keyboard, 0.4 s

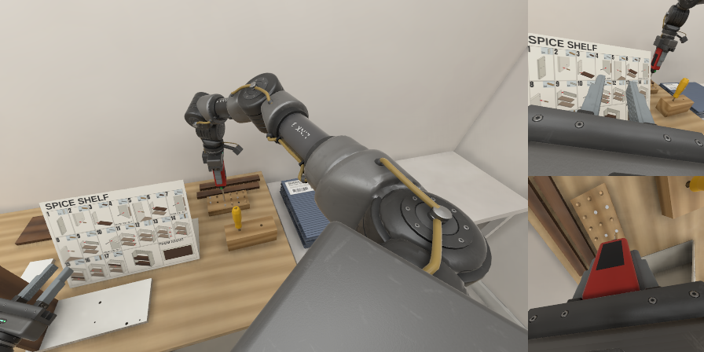R -169 568 629, 0 100 1, 9 0 -100, 42. L -478 510 233, 18 1 98, 98 0 -18, 32. Base. Head -49 42. Camera 773, 0 67 74, 100 0 0

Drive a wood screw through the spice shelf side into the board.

R> f14 s1 x10
